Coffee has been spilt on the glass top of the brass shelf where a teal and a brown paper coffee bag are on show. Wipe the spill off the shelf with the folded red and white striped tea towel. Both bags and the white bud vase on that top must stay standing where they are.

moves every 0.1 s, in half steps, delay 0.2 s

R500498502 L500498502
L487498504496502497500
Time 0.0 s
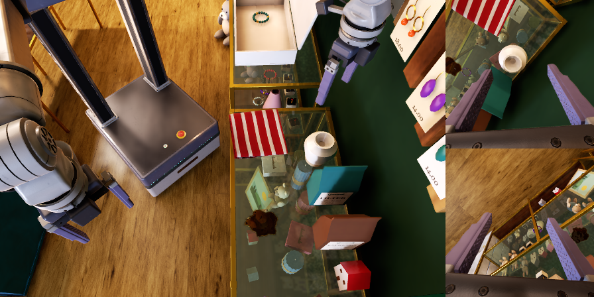C561 R443627285500600500574500568080e431565307 L554627356500600500574500567080e537565375

L466496510489504492500
L441494518482506485500
L422490524476506481500
L410484526473508478500
L406480526471510478500
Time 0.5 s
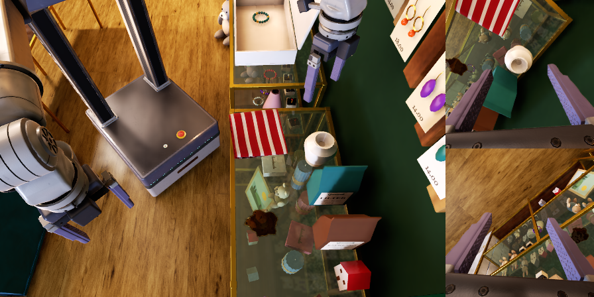C561 R443628285500600500574500568080e431565307 L546627358507599491576500565080e528565381

L408474528471510478500
L408470526471510478500
L422470524474508480500
L441476518482506485500
R500498500 L466484510489504492500
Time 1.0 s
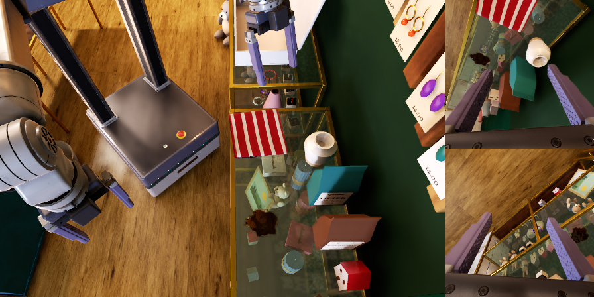C561 R443627285500600500574500568080e431565307 L525622364523592468581500559080e495565405

hold
hold
L500498500
hold
L500498502
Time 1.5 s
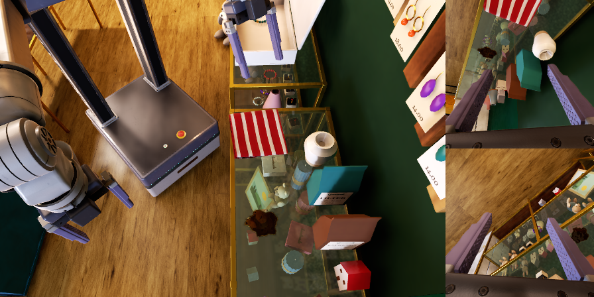C561 R443627285500600500574500568080e431565307 L516619366528587459583500556080e485565413

R500504502 L500504502
R500512502e500514500 L500512502e500514500
R500524502e500526500 L500524502e500526500
R500532500e500534500 L500532502e500534500
R500542500e500540500 L500542502e500540498
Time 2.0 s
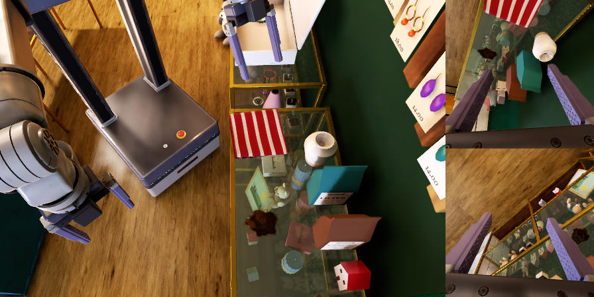C561 R443629285500600500574500568080e431566307 L516621366528587459583500556080e484566413

R500550500e500544500 L500550500e503544496
R500558502e500546500 L500558500e505546493
R500558502e500546500 L500556500e503546494
R500556502e500546500 L500552502e500546500
R500556500e500546500 L500552502e500546500
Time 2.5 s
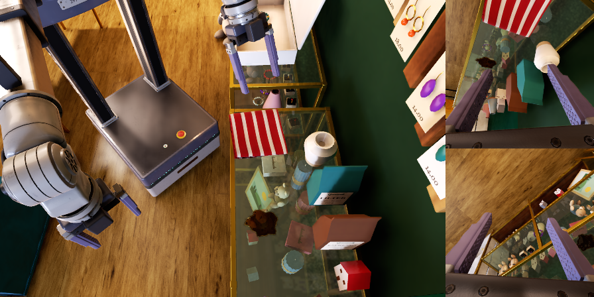C561 R443641285500600500574500568080e431577307 L516633366527588460583500556080e485577412

R500556500e500546500 L500552502e500546500
R500556500e500546500 L500552500e500546500
R500556502e500546502 L500550500e500546500
R500558502e500546502 L500554500e500546498
R500558502e500546500 L500554502e502546498
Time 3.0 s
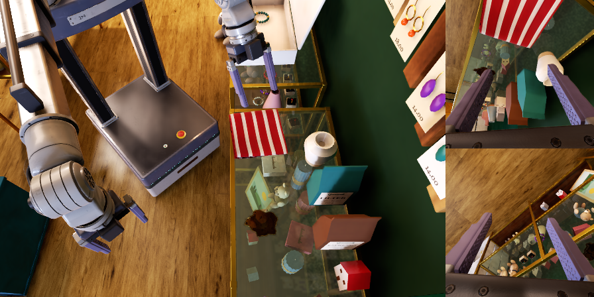C561 R443653285500600500574500568080e431589307 L516645366527587460583500556080e485589412

R500558500e500546500 L500554502e500546500
R500556500e500546500 L500552502e500546500
R500558500e500546500 L500554500e500546498
R500556502e500546500 L500552500e500546500
R500556502e500546502 L500552502e500546500
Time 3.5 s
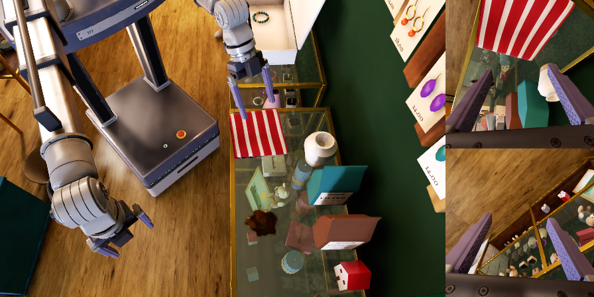C561 R443666285500600500574500568080e431602307 L516658366527588460583500556080e485602412

R500558502e500546500 L500552502e500546500
R500558500e500546500 L500552500e500546498
R500556500e500546500 L500550500e500546500
R500556500e500546500 L500550502e500546500
R500550502e500546500 L500546502e497546504
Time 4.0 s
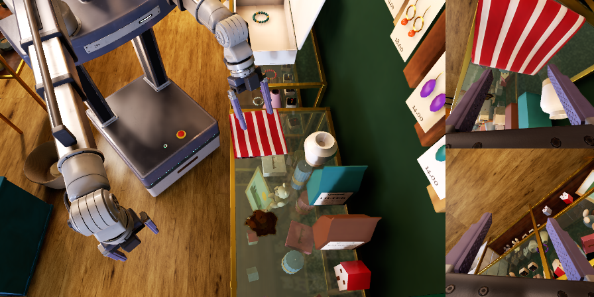C561 R443677285500600500574500568080e431614307 L516669366527588460583500556080e485614412

R500542502e500544500 L500538500e497544506
R500530502e500532500 L500526500e497532504
R500514500e500516500 L500514502e498516502
L500502502
hold
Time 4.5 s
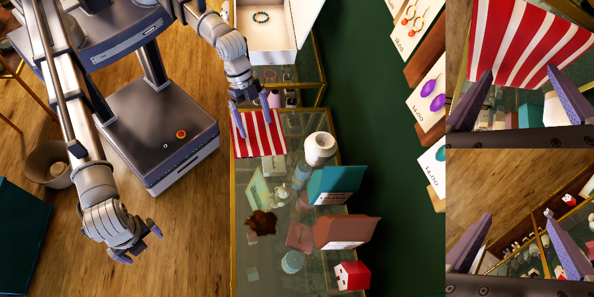C561 R443689285500600500574500568080e431626307 L516680366528587459583500556080e484626413

hold
hold
hold
hold
R500500502 L500500500
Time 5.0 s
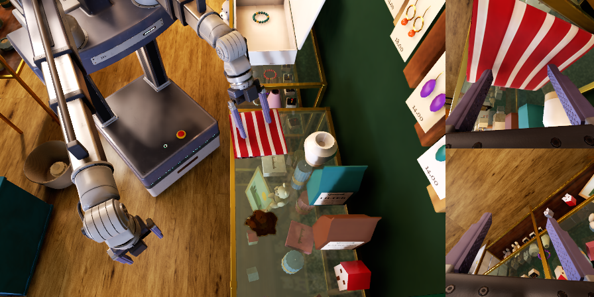C561 R443689285500600500574500568080e431626307 L516680366528587459583500556080e484626413

R500502502
R500502500 L500502502
R500504500 L500504502
R500506500 L500506500
R500506502 L500506500
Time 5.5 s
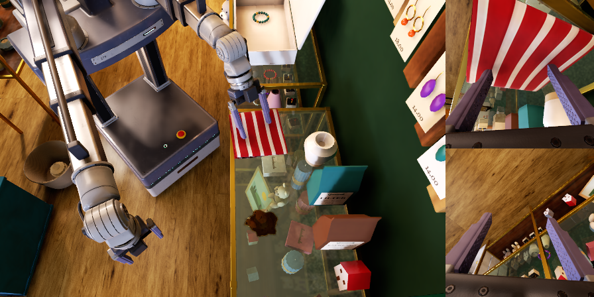C561 R443689285500600500574500568080e431626307 L516681366528587459583500556080e484626413

R500506502 L500506500
R500506500 L500506502
R500508500 L500506502
R500508500 L500508502
R500508502 L500510500
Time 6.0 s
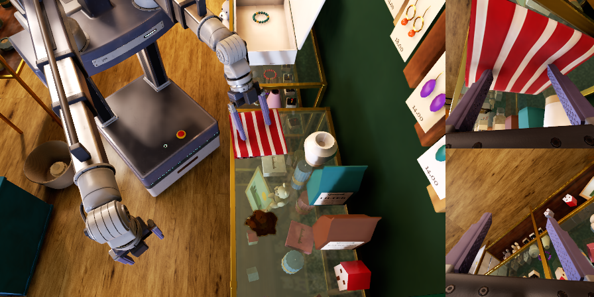C561 R443692285500600500574500568080e431629307 L516683366528587459583500556080e484629413

R500498500e500500500 L500498500500500500500e500500500
hold
hold
hold
hold
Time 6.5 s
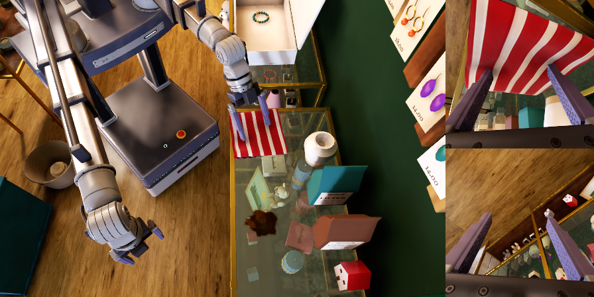C561 R443692285500600500574500568080e431629307 L516684366529586458583500556080e484629413

L500500500500500500488
hold
L500502500502500502490
hold
hold
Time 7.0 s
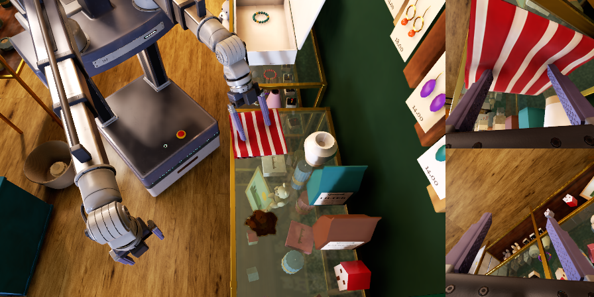C561 R443692285500600500574500568080e431629307 L516684366529586458583500556080e484629413

L500500500500500500490
L500500500500500500490
L500500500500500500490
L500500500500500500490
L500500500500500502493
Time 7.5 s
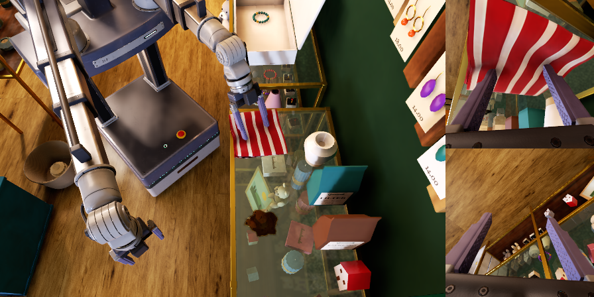C561 R443692285500600500574500568080e431629307 L516684366528587459583500556063e484629413

hold
hold
L500500498
L502500482500502500500
L505500462500504500500
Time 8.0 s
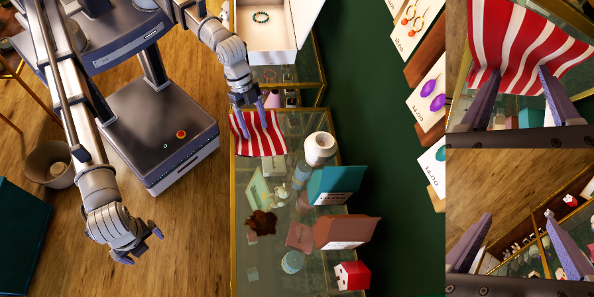C561 R443692285500600500574500568080e431629307 L516684366528587458583500556055e484629413

L504500440500506500500
L504500424500506500500
L505500418500506500500
L505500416500506500500
L503500416500508502500
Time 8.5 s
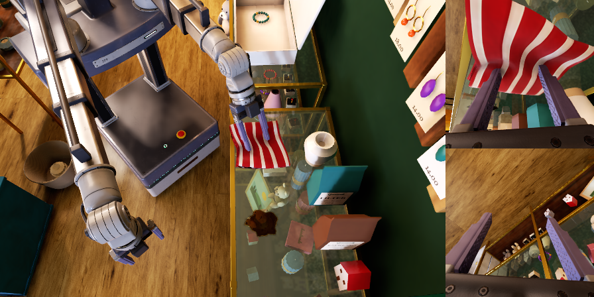C561 R443692285500600500574500568080e431629307 L517684356527587458584500554054e487629403

L503500416500508502500
L505500416500506500500
L503498416500506500500
L503498414498506500500
L503500414498506502500
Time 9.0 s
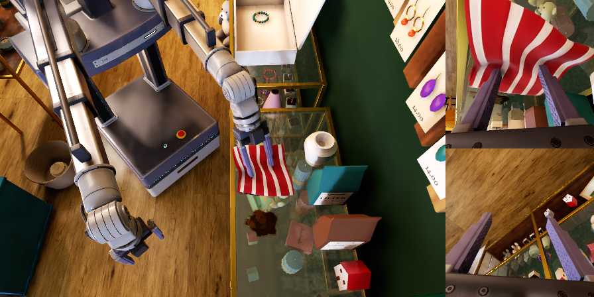C561 R443692285500600500574500568080e431629307 L518684333525587457587499549054e491629384

L503500414500506502500
L505500416
L503498416500504500500
L503498416498506500500
L501500415
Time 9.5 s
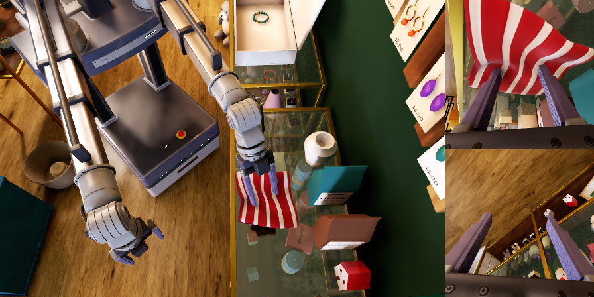C561 R443692285500600500574500568080e431629307 L519684313522587456589500545054e494629365

L498500423500504502500
L488500440500506500500
L479498463500506500500
L471498490
L474500517500502502500
